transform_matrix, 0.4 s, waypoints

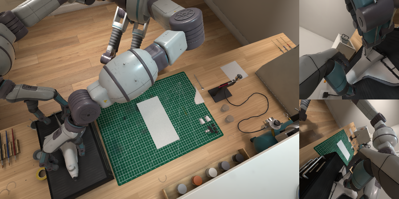R 867 134 260, 37 37 -85, -70 71 0, 40, tips 21 28 153, 30 88 155, 5 88 154. L 979 240 212, 37 25 -89, -70 70 -10, 75, tips 22 -10 153, 30 -105 154, 6 -106 155. Camera 965 512 904, -43 -10 -90, -35 93 7
right matrix: -0.605 -0.704 0.372 0.867 -0.599 0.710 0.371 0.134 -0.525 0.002 -0.851 0.260; gripper: 0.040; thumb: 0.021 0.028 0.153; index: 0.030 0.088 0.155; middle: 0.005 0.088 0.154
left matrix: -0.604 -0.704 0.374 0.979 -0.666 0.703 0.249 0.240 -0.439 -0.099 -0.893 0.212; gripper: 0.075; thumb: 0.022 -0.010 0.153; index: 0.030 -0.105 0.154; middle: 0.006 -0.106 0.155

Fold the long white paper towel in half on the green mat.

right matrix: -0.639 -0.685 0.351 0.818 -0.562 0.727 0.395 0.094 -0.525 0.054 -0.849 0.300; index: 0.030 0.088 0.154; middle: 0.006 0.089 0.154
left matrix: -0.608 -0.705 0.366 0.963 -0.668 0.703 0.244 0.257 -0.430 -0.097 -0.898 0.266; index: 0.030 -0.106 0.154
